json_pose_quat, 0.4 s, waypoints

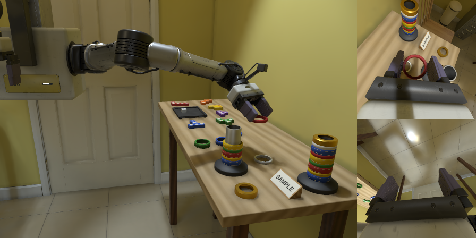R 441 84 275, 0 0 -100, 0 -100 0, 94. L 362 799 160, 70 43 -57, 53 -85 0, 56. Base. Camera 1143 534 394, -95 3 -31, 3 100 1
{"right": {"position": [0.441, 0.084, 0.275], "rotation": [0.000, 1.000, 0.000, 0.000], "gripper": 0.094}, "left": {"position": [0.362, 0.799, 0.160], "rotation": [0.127, -0.852, -0.244, -0.446], "gripper": 0.056}, "base": [0.000, 0.000, 0.000]}

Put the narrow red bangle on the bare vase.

{"left": {"position": [0.408, 0.714, 0.168], "rotation": [0.098, -0.865, -0.193, -0.453], "gripper": 0.051}}
